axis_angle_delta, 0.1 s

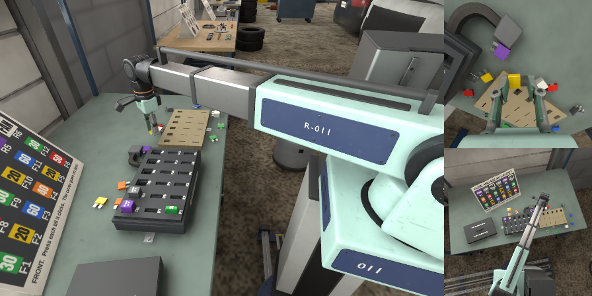R -222 -703 70, 0 0 -100, -56 -83 0, 34. Base. Camera 379 -245 537, -75 -23 -62, -30 96 0

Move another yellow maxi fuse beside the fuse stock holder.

position: -0.4 -3.6 -3.1; rotation: 0.00 0.00 1.00 6.5; gripper: 3.0
base: 0.0 0.0 0.0
